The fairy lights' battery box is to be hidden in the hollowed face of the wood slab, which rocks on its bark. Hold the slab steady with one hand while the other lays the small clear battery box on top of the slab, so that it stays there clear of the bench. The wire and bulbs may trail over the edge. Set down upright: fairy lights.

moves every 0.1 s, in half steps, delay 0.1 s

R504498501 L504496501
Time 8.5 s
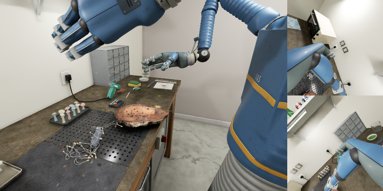C524 R516552483422527443442504581154t526483696i537667699m507668700r478668694e618447537 L462499370448525582572461557154t526517696i537333699m507332700r478331694e556463233

Li499500500m500503500
Li496500500m500531498r500517502
R502496501 Li493500499m501570477r500566490
Li491500499m503586440r502594454
Lm503563432r504581417
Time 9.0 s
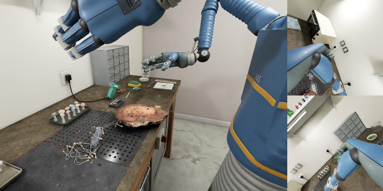C524 R516552483422527443442504581154t526483696i537667699m507668700r478668694e618447537 L463499370449525582572461557132t526517696i532334698m508385688r478376691e556463233

Lm503527451r504538425
hold
Lm500502490
Lm500500493
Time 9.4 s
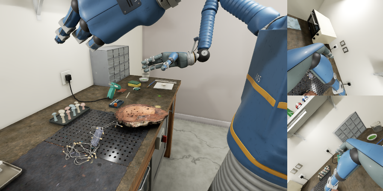C524 R516552483422527443442504581154t526483696i537667699m507668700r478668694e618447537 L463499370449526582572461557110t526518696i527333697m511430626r482436608e556463233

Lr500500499
R503500499t500505502i500495501m500494500r500494500 L504500501497502501500t500495501i500513502m500500498
R504504493505496504500t500511502i500488501m500488500r500488500 L503512503493504502500t500488502i500519502
R506512487510490507500i500487501m500488500r500488500 L504526508486508506500t500488501i500517501
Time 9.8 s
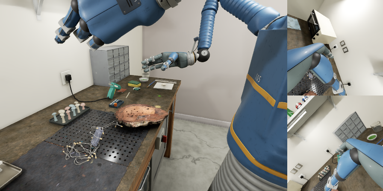C524 R516552483422527443442504581154t526483697i537666699m507667700r478667694e617447537 L463499370449526582572461557108t527517696i527336698m511430620r482436607e556463233

R508518480515484511500t500512500i500488500m500488500r500488500 L504540514477514507500t500487501i500513500
R507524477517482514500t500510500i500489500m500488500r500488500 L505548518470520510500t500492500i500513500
R508522475519480514500t500510500i500489500m500488500r500488500 L505550518465522510500t500493500i500514500
R507524477521480515500t500511500i500489500m500488500r500488500 L505548516463522512500t500492499i500513500
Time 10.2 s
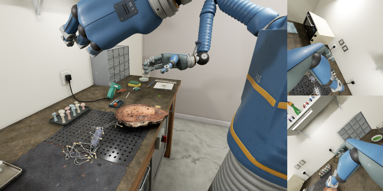C524 R516556479426527439435492576121t527500698i537647700m507648700r478648694e612453538 L463508372455535582579473555078t526500698i527361700m510430620r482436607e554463235

R507522477521478515500t500510500i500489500m500488500r500488500 L506544514463522512500t500490500i500513500
R506520479521478515500t500510500i500489500m500488500r500488500 L506542514463522512500t500489500i500512500
R506518481521478515500t500509500i500489500m500488500r500488500 L504540516463520512500t500488500i500512500
R506518481521480515500t500509500i500488500m500488500r500488500 L504538516463520512500t500489500i500511500
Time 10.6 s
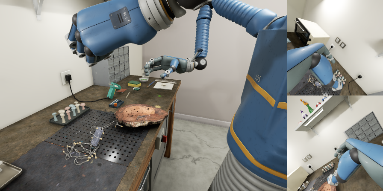C524 R517560474432529433427477564095t527512698i537633700m507633700r478633694e607459537 L464517374463550578587491548059t527488698i527377700m510430620r482436607e552459238

R503518482521480515500t500509500i500488500m500488500r500488500 L504538516463520512500t500489500i500511500
R503518482521480515500t500509500i500489500m500489500r500490500 L505536516463522512500t500489500i501511500
R503514482521480515500t500510500i500494500m500495500r500495500 L505536516464522510500t500489500i500504500e479470540
R503516482521478515500t500510500i500497500m500497500r500497500 L505534516464522510500t500489500i500505500e481466542
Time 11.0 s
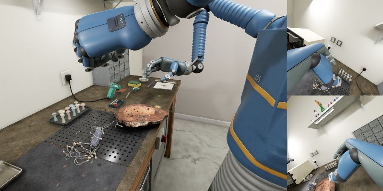C524 R518564471438532429423462551069t527523698i537618700m507619700r478619694e602462536 L464525377468564570593507536039t527474698i528390700m511430620r482436607e550454243

R503514482522478515500t500503499i500496499m500498499 L505536516464522510500t500488500
R503516484522480515500i500499500m500499500 L506534514465522512500t500497500i500501500
R503514484521480515500t500503500i500498500m500499500 L507534517465522512500t500489498i501511498m500500498r500500498
R503514482521480515500t501514498i500494499m500497499 L507534517463520512500t500495500i500501500m500499500r499500500
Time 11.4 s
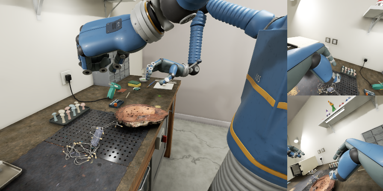C524 R518567468443536426421451536061t527529698i537615699m507617699r478618694e599464534 L464532379472575560596517523026t527464698i528392700m511430620r482436607e549449248

R501514482521478515500t500504500i500501500m499500500 L507534517463520512500r500500501
R503516482521480515500m500501500 L505534518463522512500t500498501m500500501r500500501
R501516484521480515500t499495501m500502501 L505536516465522512500t500492498i501508498m500500498r500500498
R501514482522480515500 L505534516465522512500t500499500i500499500m500501500r500500499
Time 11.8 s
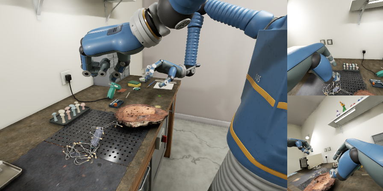C524 R519570464450541424423439517056t527534697i537616700m507616699r478618694e593466531 L465540381474586543596528502020t527458698i528394700m511430619r482436607e546440261

R501514482522480515500 L507536517465522512500m500500501r500500501
R501514482521478513500 L507536517463522512500i499495501e478468579
R501516484521480513500 L509536518463522512500r500500501
R501516484521480515500 L507538517463520512500
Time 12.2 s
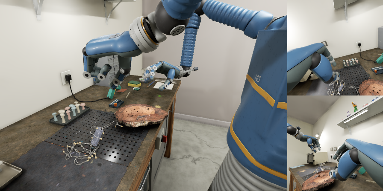C524 R519574461456547423428431499058t527533698i537616700m507617700r478618694e589467527 L466547383472592527593533483019t527457698i528394700m511430620r482436607e543433273

R501516482522480515500 L507538517465520512500
R500516481522480515500 L505540516465522512500
R500516479521478515500 L505540516465522510500
R500516479521478515500 L506542514464522510500
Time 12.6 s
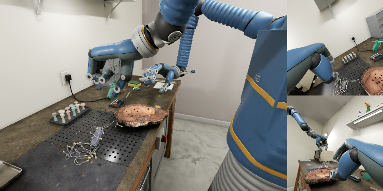C524 R519578458461553425436426481058t527533698i537616700m507617700r478618694e585467522 L466554385468594510587534464019t527457698i528394700m511430620r482436607e541429288

R500516479521480515500 L506544514463522512500e477492593
R500518481522480515500 L507544513465522512500
R498518479522480515500 L505548512465522512500
R498520479522480515500 L503550509465522512500
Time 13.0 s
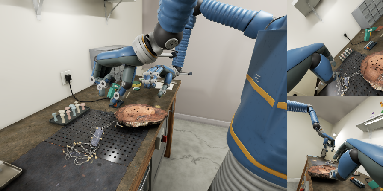C524 R519581456465558427445424466058t527533698i537616700m507617700r478618694e582467518 L466562387463593496580529448019t527457698i528394700m511430620r482436607e539427299

R497522476521480515500 L501552509465522512500
R499524477521480515500 L501554509465522512500
R497526476521478515500 L500558506464522510500
R497526476521480513500 L497562503464522510500e476532597
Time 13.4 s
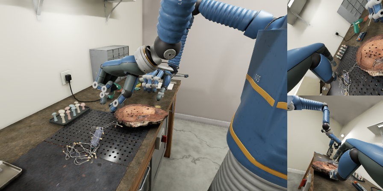C524 R518586451469565431459425448058t527533698i537616700m507617700r478618694e576468511 L466572388454587480569520430020t527457698i528394700m511430620r482436607e536428321

R494526477519482512500 L492564500465522510500
R494524477516486509500 L489562495472518510500
R495520482 L488552490
R498514487 L488536490
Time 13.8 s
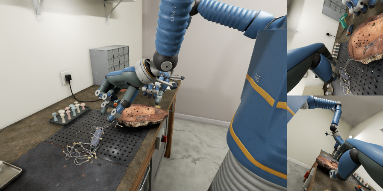C524 R517591448471570435471429436058t527533698i537616700m507617700r478618694e572468505 L463583387446578469559509420020t527457698i528394700m511430620r482436607e532434334

R500508492 L496518492500502500500
hold
hold
hold
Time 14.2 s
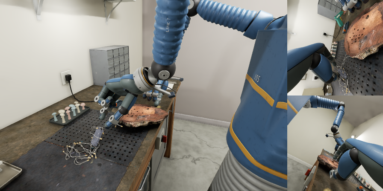C524 R517593447471571435471429435058t527533698i537616700m507617700r478618694e572469505 L462587386445578469558508419020t527457698i528394700m511430620r482436607e530436334

hold
hold
hold
R503494499 L503496497
L503494497
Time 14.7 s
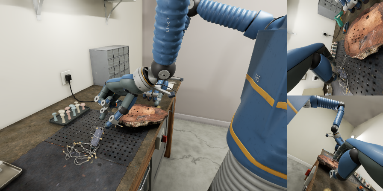C524 R517593447471571435471429435058t527533698i537616700m507617700r478618694e572469505 L462587386446578469558508419020t527457698i528394700m511430620r482436607e530436334

hold
hold
hold
R500502494t500502500i500498500m500498500r500498500 L499500497500498500500
R498506487t500505500i500495500m500495500r500495500 L495504494
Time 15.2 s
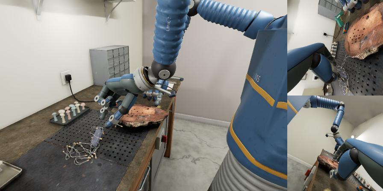C524 R517593447471571435471429435058t527533698i537616700m507617700r478618694e572469505 L462586386446578469558508419020t527457698i528394700m511430620r482436607e530436333

R494514479t500505500m500495500r500495500 L492510493500496500500
R491520476t500504500i500495500m500495500r500495500 L488514492500494500500
R489522476t500504500i500496500m500495500r500495500 L486518491502492501500
R490520478 L485520489502492501500
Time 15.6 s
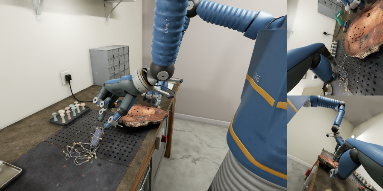C524 R515596444472571435471429435047t527538698i537610700m507611700r478612694e570473503 L460589385447578467560508420020t527457698i528394700m511430620r482436607e529438335

R493516481t500499500i500499500m500499500 L486520490
R495512482t500503500i500498500m500499500 L488518490500498500500
R496508486t499502500i500499500 L494516492
R499506489t500503500i500499500r500495500 L496514492
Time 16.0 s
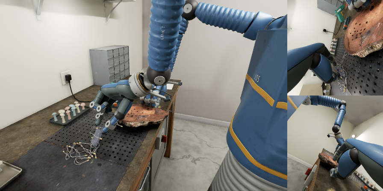C524 R513599440472571435471429435042t527540698i537608700m507608700r478609694e568475502 L458593383448578466562508422020t527457698i528394700m511430620r482436607e526441335

R500504494t500502500i500497500m500497500r500497500 L497510495
Rt500504500i500495500m500495500r500495500 L497508495e485522495
Rt500504500m500495500r500495500 L497506495
Rt500504500i500495500m500495500 L497504495t500495500i500503500
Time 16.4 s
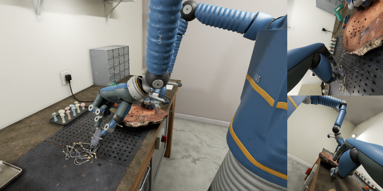C524 R513600439471571435471429435036t527543698i537605700m507606700r478605694e568476502 L457595383448578466562508422020t527457698i528394700m511430620r482436607e525443335

Rt500504500i501500500m500495500r500495500 L498502499i500504500
Rt500504500i500501500m500495500r500495500 Lt500495500
Rt500504500i500501500m500499500r500495500 Lt500496500i500504500
Rt500504500m500500499r500495500 Lt500498499i500502499m500500499r500500499
